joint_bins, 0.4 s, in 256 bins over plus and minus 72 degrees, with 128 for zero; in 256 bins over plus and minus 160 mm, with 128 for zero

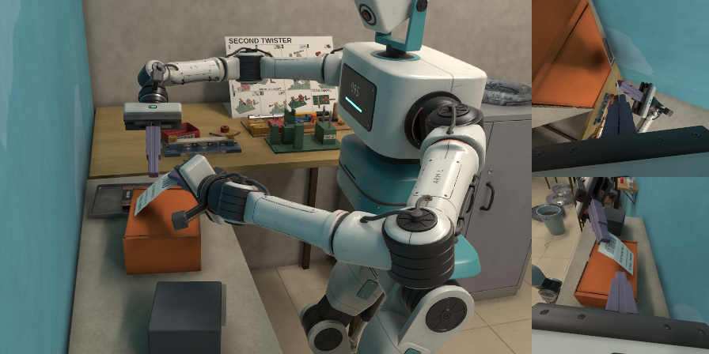R joints 82 35 -79 71 -53 65 -63, 574 -48 137, 2 79 -62, 100 -2 0, 0. L joints 74 57 -87 108 -33 17 45, 525 37 161, 37 -90 -23, 50 -1 87, 0. Torso joints 340. Base. Camera 532 988 610, -18 -89 -43, -98 18 4

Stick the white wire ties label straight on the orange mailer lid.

126 113 126 120 124 120 132 0 116 128 133 129 129 126 119 1 128 128 128 128
